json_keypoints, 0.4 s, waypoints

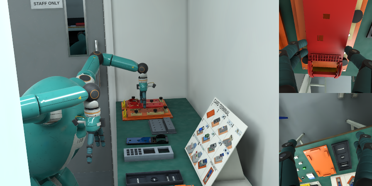R 326 -368 171, 0 1 -100, 0 100 1, 126, tips 0 -75 146, 12 74 147, -12 74 147. L 360 588 78, 0 1 -100, 25 -97 -1, 81, tips 0 51 146, 12 -47 147, -12 -47 147. Base. Camera 726 -1563 720, -17 95 -25, 98 17 -4
{"right": {"points": [325.9, -369.4, 290.7, 325.6, -440.8, 169.8, 325.7, -294.7, 171.7], "thumb": [0.0, -74.9, 145.6], "index": [11.5, 73.6, 146.7], "middle": [-11.5, 73.6, 146.7]}, "left": {"points": [358.9, 586.5, 198.0, 372.0, 539.1, 77.4, 347.0, 637.2, 78.6], "thumb": [0.0, 51.3, 145.6], "index": [11.5, -47.0, 146.5], "middle": [-11.5, -47.2, 146.5]}, "base": [0.0, 0.0, 0.000]}

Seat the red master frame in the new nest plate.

{"left": {"points": [359.5, 585.3, 196.2, 371.1, 545.5, 75.5, 349.0, 629.1, 76.8], "thumb": [0.0, 40.6, 145.5], "index": [11.5, -37.5, 146.2], "middle": [-11.5, -37.7, 146.4]}, "base": [0.0, -0.1, 0.000]}
